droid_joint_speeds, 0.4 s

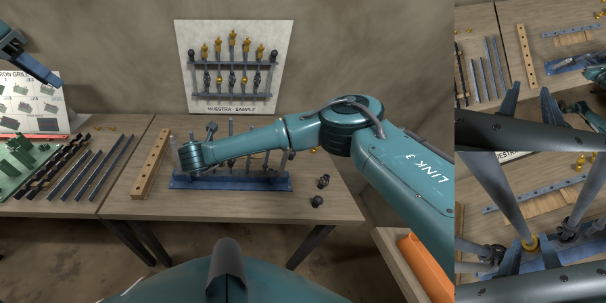R joints 88 -1 -111 86 -137 80 109, 540 51 140, 71 -11 -69, -15 -99 1, 30. L joints 125 70 -97 93 -76 89 -1, 488 375 422, 39 -19 -90, -44 -90 0, 33. Torso joints 433. Base. Head 0 43. Camera 112 0 566, 73 0 -69, 0 -100 0

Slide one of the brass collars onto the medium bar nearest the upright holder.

[-0.01, 0.00, -0.01, -0.01, -0.01, -0.01, 0.00, 1.00, 0.00, 0.00, 0.00, 0.00, 0.00, 0.00, 0.00, 0.70, 0.000, 0.000, 0.000, 0.000, 0.00, 0.00]
